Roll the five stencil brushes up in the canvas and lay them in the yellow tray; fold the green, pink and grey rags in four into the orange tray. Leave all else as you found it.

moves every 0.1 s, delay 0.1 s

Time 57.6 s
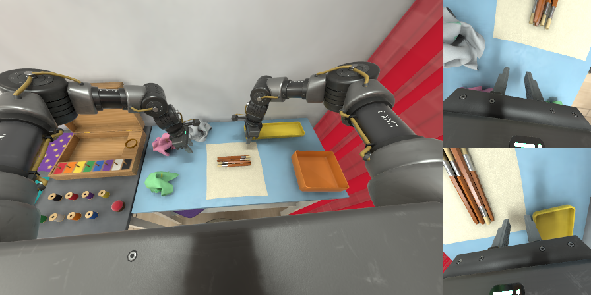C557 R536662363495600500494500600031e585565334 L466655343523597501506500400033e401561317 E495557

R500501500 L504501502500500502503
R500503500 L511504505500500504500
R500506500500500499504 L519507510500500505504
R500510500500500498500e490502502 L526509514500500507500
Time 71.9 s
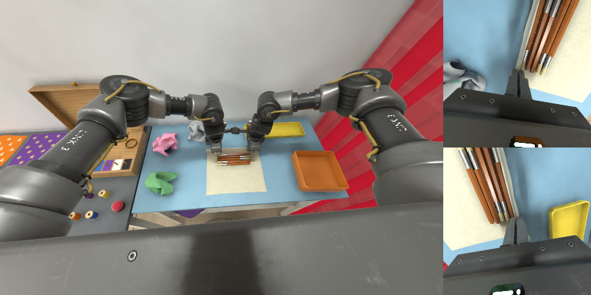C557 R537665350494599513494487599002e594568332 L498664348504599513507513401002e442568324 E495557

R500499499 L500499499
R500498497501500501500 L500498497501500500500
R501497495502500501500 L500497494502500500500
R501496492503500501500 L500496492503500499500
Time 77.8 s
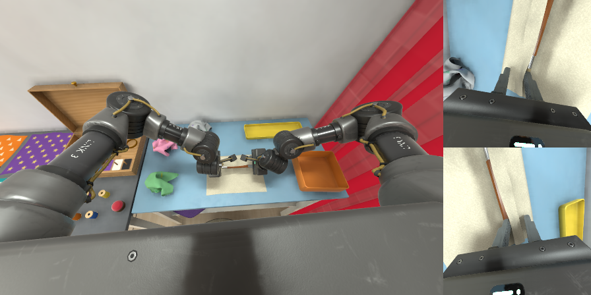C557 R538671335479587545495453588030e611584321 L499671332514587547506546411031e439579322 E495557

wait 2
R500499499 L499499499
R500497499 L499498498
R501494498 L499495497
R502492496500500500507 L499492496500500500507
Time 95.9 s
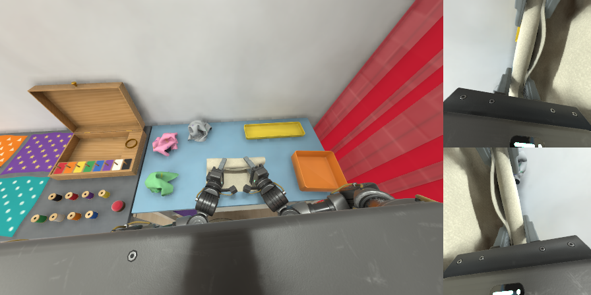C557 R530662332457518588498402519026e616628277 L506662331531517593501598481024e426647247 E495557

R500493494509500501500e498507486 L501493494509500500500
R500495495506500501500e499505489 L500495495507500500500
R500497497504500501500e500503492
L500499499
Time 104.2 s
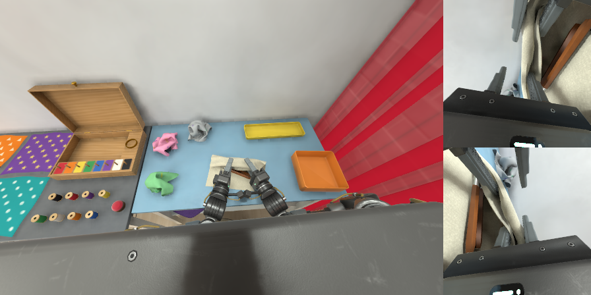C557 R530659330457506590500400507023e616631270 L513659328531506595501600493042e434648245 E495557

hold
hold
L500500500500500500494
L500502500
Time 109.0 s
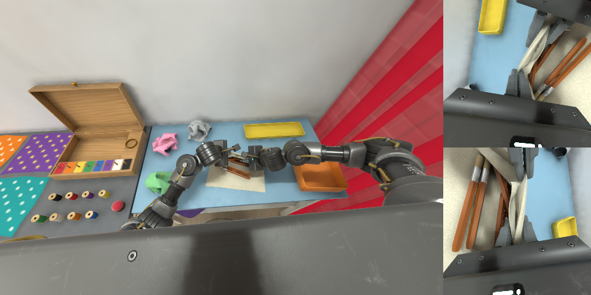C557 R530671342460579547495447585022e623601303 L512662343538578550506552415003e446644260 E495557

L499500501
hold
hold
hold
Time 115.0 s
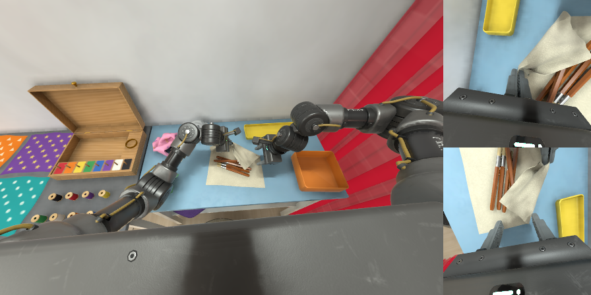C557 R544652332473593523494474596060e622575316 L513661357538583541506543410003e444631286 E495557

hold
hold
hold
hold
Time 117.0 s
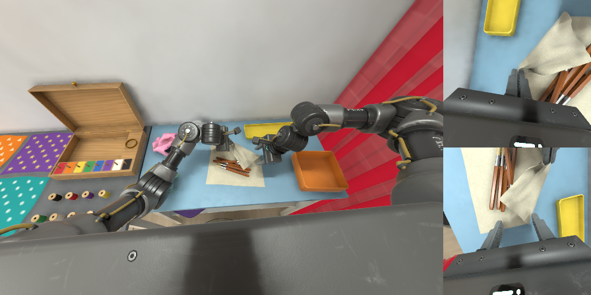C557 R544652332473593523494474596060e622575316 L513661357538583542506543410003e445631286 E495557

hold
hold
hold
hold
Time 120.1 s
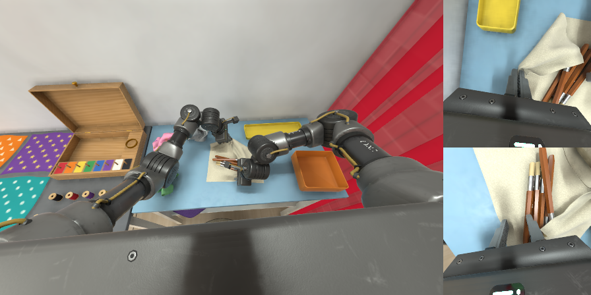C557 R520674320477593530504470595038e592594325 L513664364540589520503521402003e452618300 E495557

R502503515501500500497
R502503515
R501502515501500500497
R501503516
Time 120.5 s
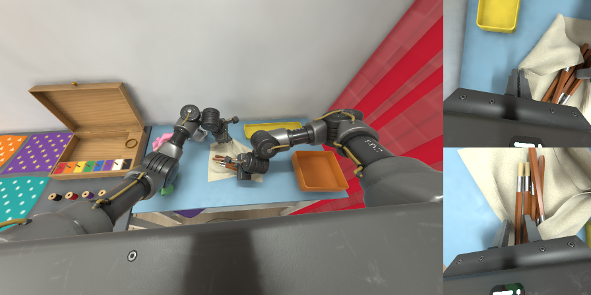C557 R521674326477592531504469595032e595593324 L513664364540589520503521402003e452618300 E495557

R502502515500500500497
R502502513
R501502510501500500497e502496501
R500502507
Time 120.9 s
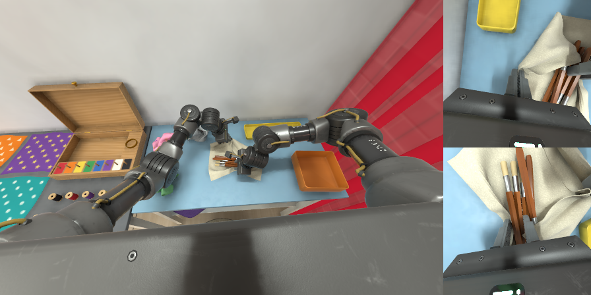C557 R521675332477592530504470595026e597592324 L513664364540589520503521402003e452618299 E495557

R501501504500500500497
R500501502500500500500
R500501501500500500497
hold
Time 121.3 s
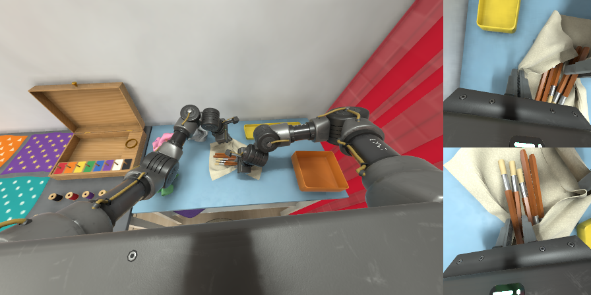C557 R521675334477592531504469595020e597591324 L513664364540589520503521402003e452618299 E495557

R500501499500500500497
hold
R500501500500500500497
hold
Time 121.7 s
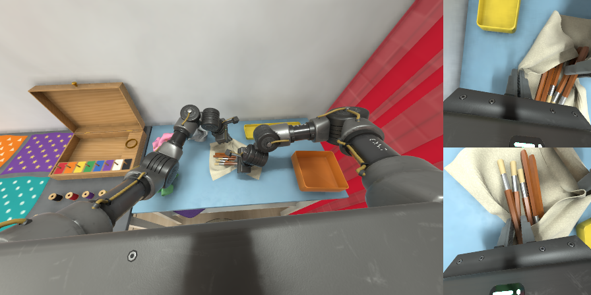C557 R521675334477592531504469595017e597591324 L513664364540589520503521402003e452618299 E495557

R500502500500499500497
hold
R500501499500500500497
hold
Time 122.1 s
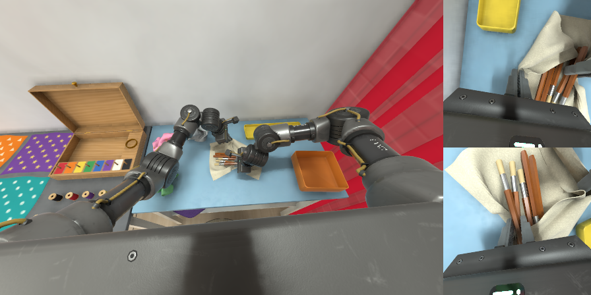C557 R521675334477592531504469595016e597591324 L513664364540589520503521402003e452618299 E495557

R500501500499500500497
hold
hold
hold
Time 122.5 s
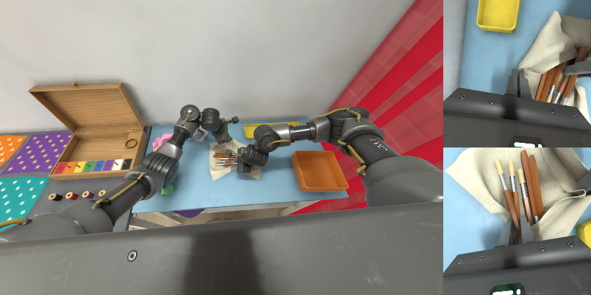C557 R521675334477592531504469595015e597591324 L513664364540589520503521402003e452618299 E495557

R500499501502500499514
R501497501504500499524
R500496501507500499500
R500497501509500500530
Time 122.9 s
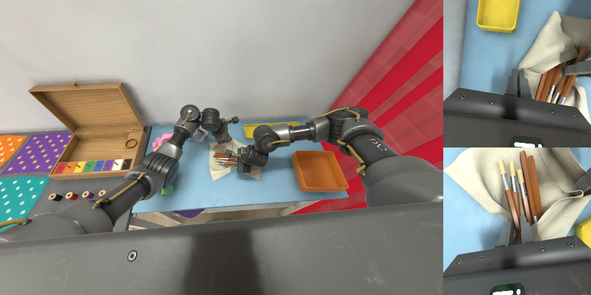C557 R521674334477591533504467594020e597591324 L513664364540589520503521402003e452618299 E495557

R500496501509500500500
R501496499509500499508
R500496499510499499500
R500497498509499500504
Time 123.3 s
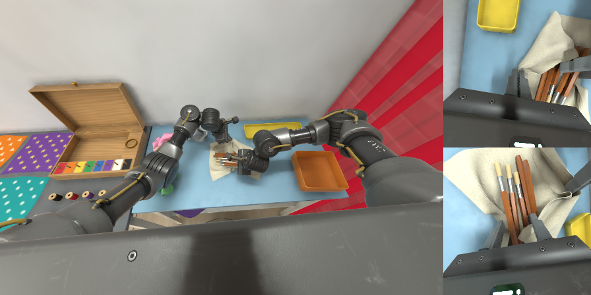C557 R521672335478586545504455589055e596593323 L513664364540589520503521402003e452618299 E495557

R501497497508500500500
R501498496506500500500
hold
hold
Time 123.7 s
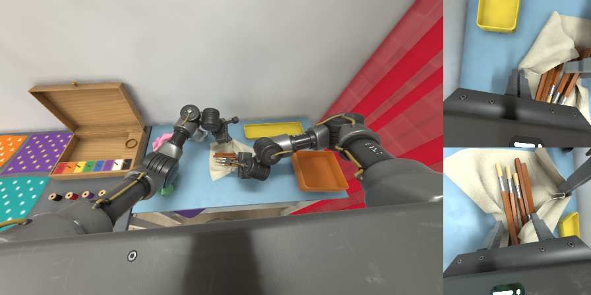C557 R522671334478581555503445583059e597596322 L513664364540589520503521402003e452618299 E495557

hold
hold
hold
hold
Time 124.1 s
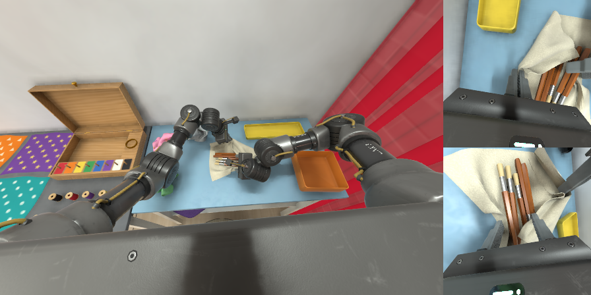C557 R522671333478581555503444583059e597596321 L513664364540589520503521402003e452618299 E495557

hold
R499500498
R499501495
R499501492
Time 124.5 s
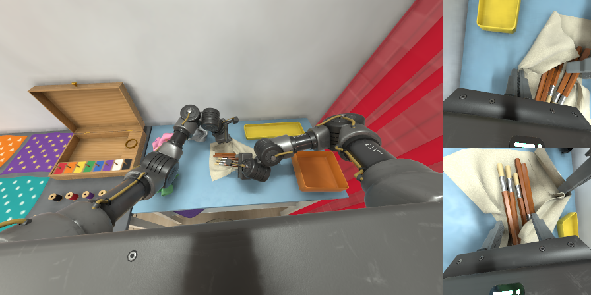C557 R522671333478581555503444583059e597596321 L513664364540589520503521402003e452618299 E495557

R500501490
R499502490
R499504491
R498504491
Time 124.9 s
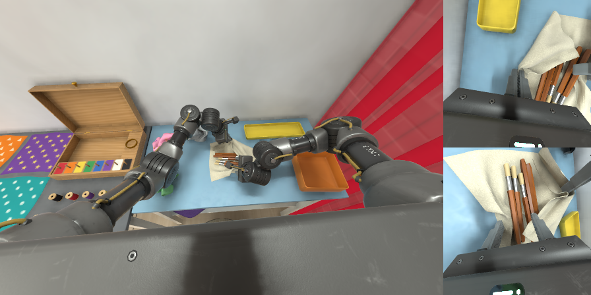C557 R521671330478580555503444583058e596598321 L513664364540589520503521402003e452618299 E495557

R499504490
R499505489
R499506489
R499506488
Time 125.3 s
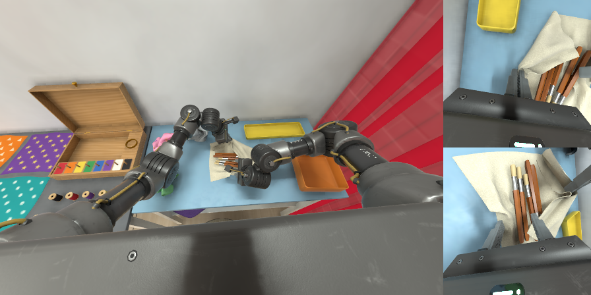C557 R521671327477580555503444583056e595602319 L513664364540589520503521402003e452618299 E495557

R499506487
R499507487499500499500
R499507487
R498507487
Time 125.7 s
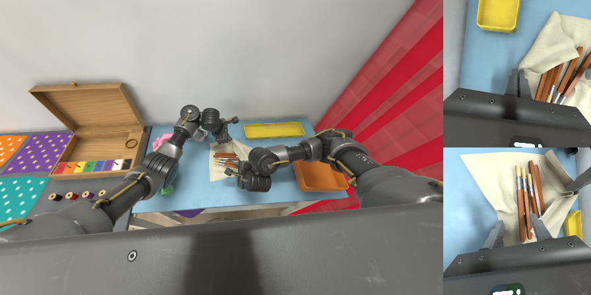C557 R521672324478579557504443582054e594608315 L513664364540589520503521402003e452618299 E495557

R498506488
R499506489
hold
hold
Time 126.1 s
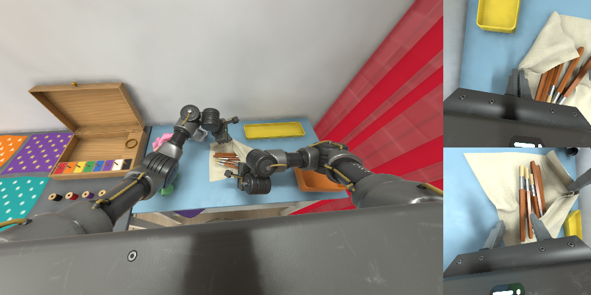C557 R521671322478579557503442582054e593616309 L513664364540589520503521402003e452618299 E495557

hold
Re504517484
R498506492e507527470
R498505492e507529465
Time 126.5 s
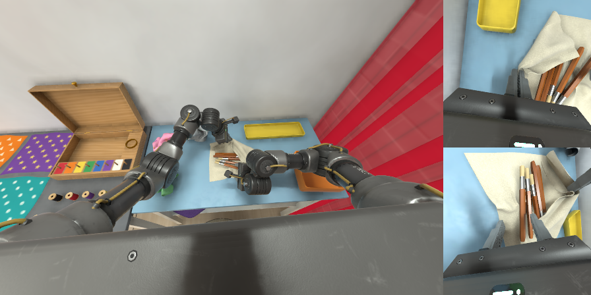C557 R521671322478579557503442582054e594619306 L513664364540589520503521402003e452618299 E495557

R492500492498499501503e501534457
R489495493498498502500e493544438
R497493498499500501500e486547422
R502488502e474541418
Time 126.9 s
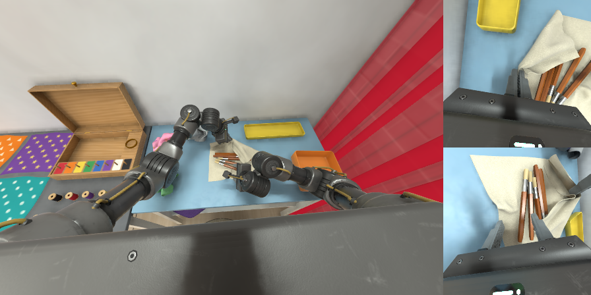C557 R518671320476580555503444583056e594634286 L513664364540589520503521402003e451618299 E495557

R507489501500501499500e468531422
R507493500500501499500e488513456
R505497500500501499497e515498493
R502498502e529490513
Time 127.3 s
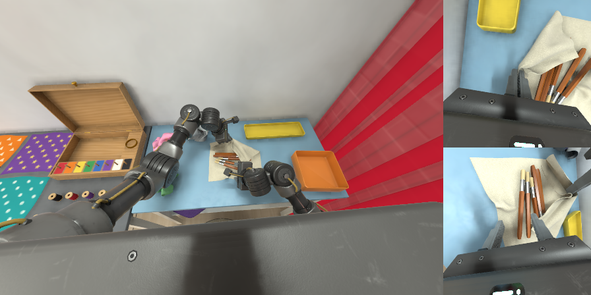C557 R520668321477581554503445584056e585646258 L513664364540589520503521402003e452618300 E495557

Re530489517
Re527488517
Re525488517
Re523487517
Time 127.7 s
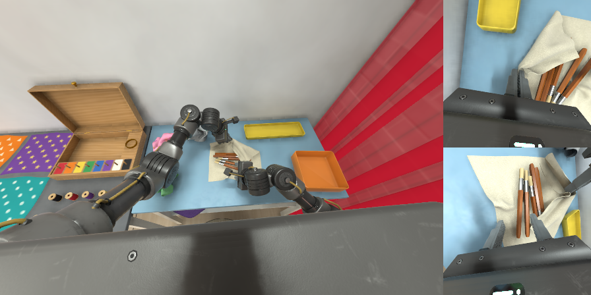C557 R520668321478581554503445583053e596643263 L513664364540589520503521402003e451618299 E495557

Re520488517
Re517487518
Re515487518
Re513487518
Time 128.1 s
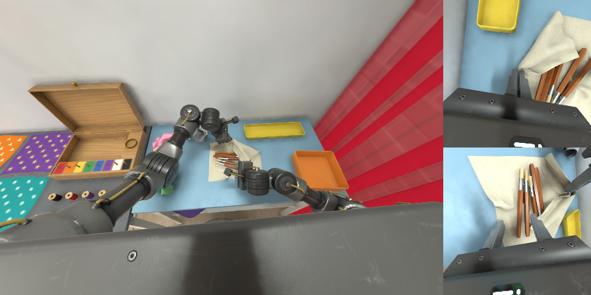C557 R520668321478581554503445583053e604637270 L513664364540589520503521402003e452618299 E495557

Re510488518
R494496500500499501490
R488490502498498502500
R499493501494500501475
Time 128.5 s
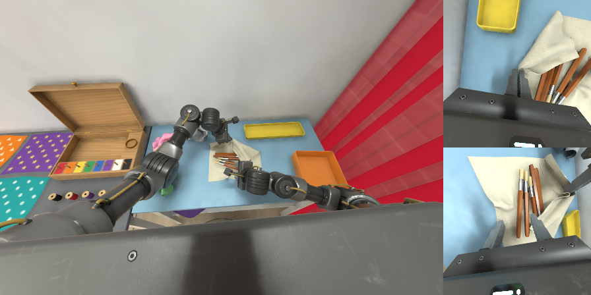C557 R520667321477581554503445583053e607634275 L513664364540589520503521402003e452618299 E495557

R513498497489502500500
R515498498488501500483
R510498499487501501500
R507497501488500501484
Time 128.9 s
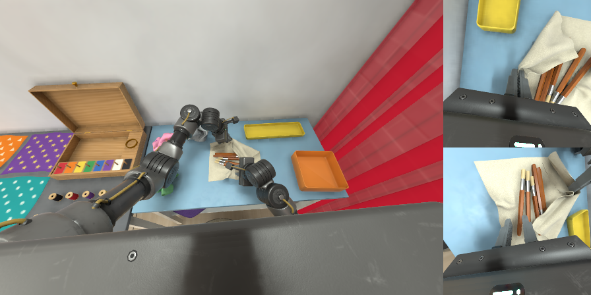C557 R521665321476587542503457590016e577649241 L513664365540589520503521402003e452618300 E495557

R506496500488500501500
R505495499489500500500
R503496499491500500500
R501498499495500500500
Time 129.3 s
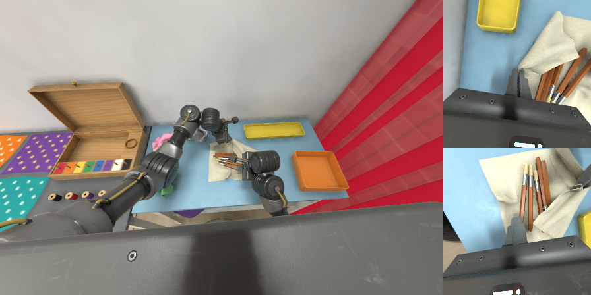C557 R524663320474593527504473596000e563649242 L513664364540589520503521402003e452618299 E495557

hold
R500499500499500500500
hold
R500500500
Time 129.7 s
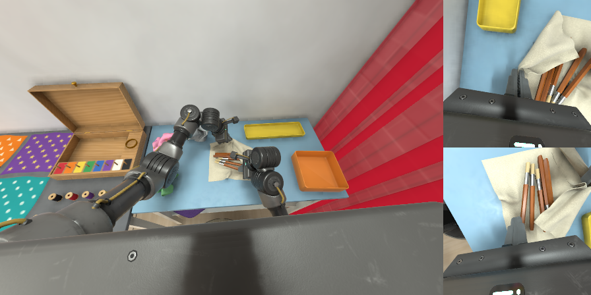C557 R524663320474594522504478597000e561649245 L513664364540589520503521402003e452618299 E495557

hold
hold
R499502501500501498500
R496505502501501496500 L500500501
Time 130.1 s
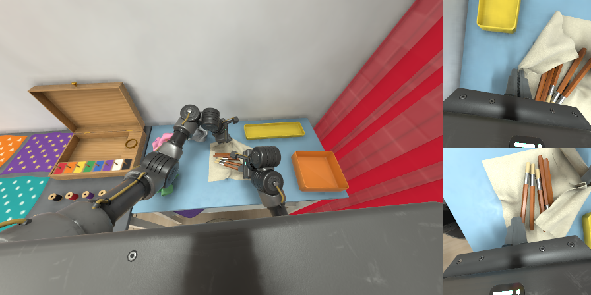C557 R524663320474594522504478598000e561649245 L513664364540589520503521402003e452618299 E495557

R492511505501502493500 L500501502501500500500
R490516506501503490500 L500502504
R492517505501502491500 L500503507503500500500
R496516503501501495500 L500503510504501500500
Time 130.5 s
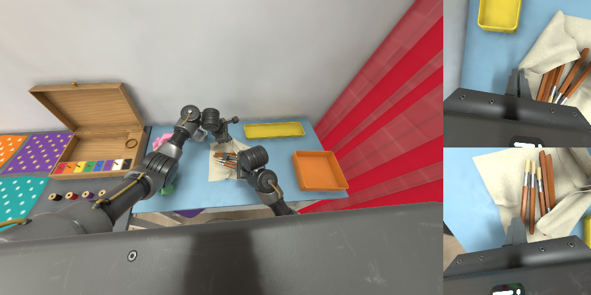C557 R521668322486596524504476597000e568649251 L513665366540589521503522403003e451618299 E495557

R498514500500500498500 L499504512505501500500
R499512500 L499504514506501500500
R499510502500500500500 L500505513506500500500
R500508505 L501504512505500500500
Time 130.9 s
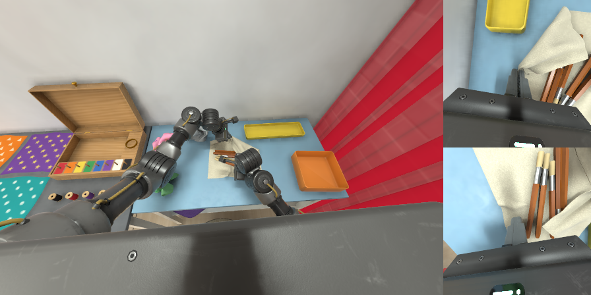C557 R520674323489596524504476597000e571649253 L513667371540587527501529404003e449618300 E495557

R500505508 L500503509503500500500
R500502511499500500500 L499502507503500500500
R499500513 L499502504
R499499514
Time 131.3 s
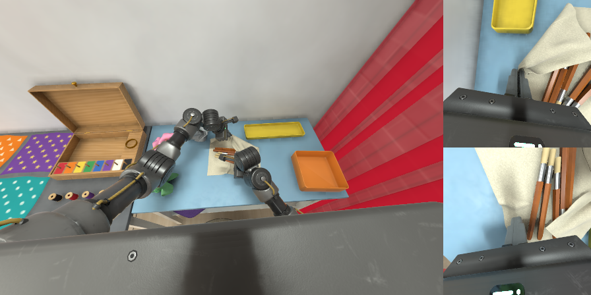C557 R520676326489597524504477597000e569649253 L513668374540586532501534406003e448618300 E495557

R500499513
R501500513499500500500
R500500513
R499500513
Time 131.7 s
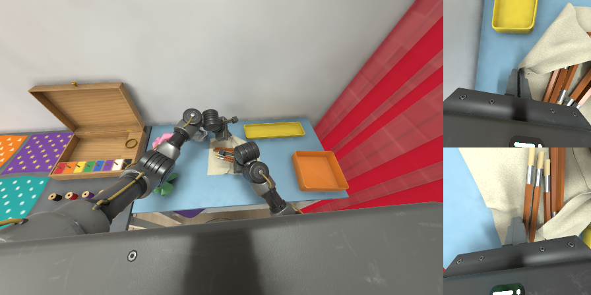C557 R520676332489597522504478597000e565648257 L513668375540586532501534406003e448618300 E495557

R500500513500500500500
R500499513
R500499513499500500500
R500500512
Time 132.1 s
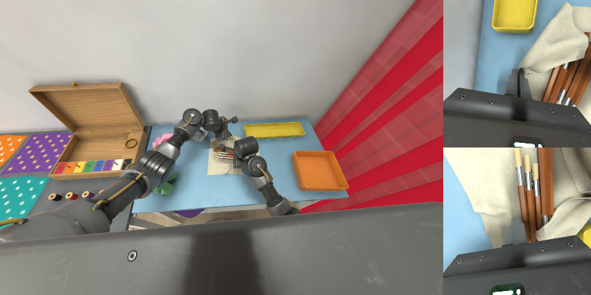C557 R520675338489597522504478598000e561647260 L513668375540586532501534406003e448618300 E495557

R500500510
R500500506
R500500502
hold
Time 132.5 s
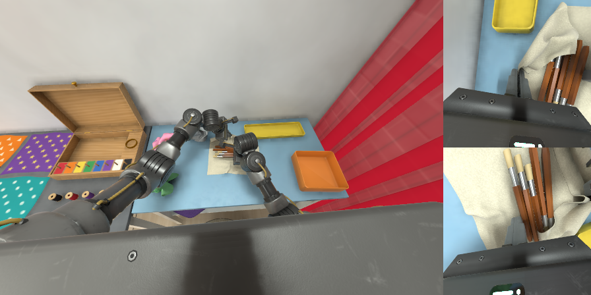C557 R520676341489597521504479598000e559647263 L513668375540586532501534406003e448618300 E495557

hold
hold
R500500500497500500500
R500500498490500501500
R500499497488500501500
